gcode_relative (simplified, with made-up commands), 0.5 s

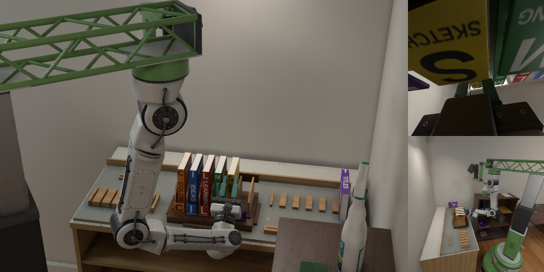R 638 192 170, 52 67 53, -79 61 0, 26. Base. Camera -177 -1275 1260, 39 79 -48, 90 -44 0

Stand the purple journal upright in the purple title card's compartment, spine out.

G91 G1 X-3.9 Y-5.3 Z1.0 A-0.7 B0.3 C0.0 S34.7
